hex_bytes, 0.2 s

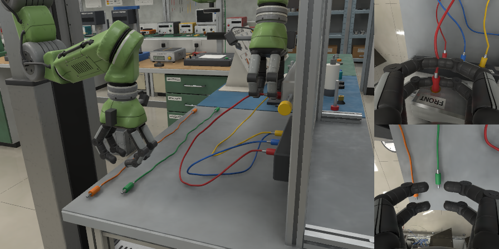R -150 323 681, -8 100 3, 91 8 -40, 22, tips 18 -19 131, 18 19 130, -18 19 130, -18 -19 130. L 146 191 662, -10 97 -23, 36 26 90, 0, tips 18 6 129, 18 -4 129, -18 -12 129, -18 11 129. Base. Camera 395, -2 33 94, 100 5 0

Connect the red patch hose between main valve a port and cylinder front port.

80380B802800800800D4680080080080080080080080080080080080086D7D4840800800800FFF8008008008008008008008008008007F3800803800804
